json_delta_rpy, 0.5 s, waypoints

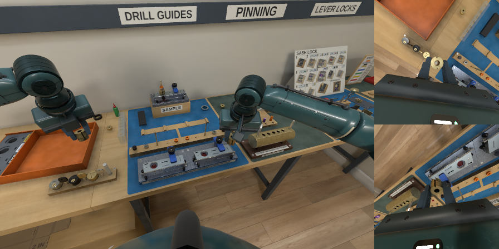R 486 -157 156, 19 -2 -98, 10 99 0, 28. L 444 319 222, 24 19 -95, 62 -79 0, 28. Base. Head 0 41. Camera 113 -1 547, 75 0 -66, 0 -100 0

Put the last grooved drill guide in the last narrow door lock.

{"right": {"position": {"x": -0.1, "y": 0.7, "z": 0.5}, "grip": 0.17}, "left": {"position": {"x": 0.0, "y": 0.9, "z": 0.3}, "grip": 0.16}, "base": {"forward": 25.7, "left": -69.4, "turn_left": 9.2}, "head": {"pan": -0.1, "tilt": -0.2}}
